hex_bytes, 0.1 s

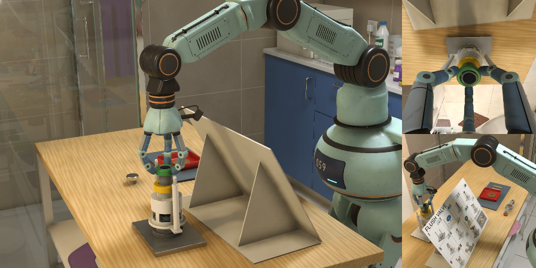R -97 512 1359, 0 100 0, -11 0 -99, 43, tips 0 -29 146, 25 14 146, -26 15 146. Base. Camera 695, -1 30 95, 100 2 0

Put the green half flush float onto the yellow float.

801800856800800800CE2800800800800800800800800800800800800
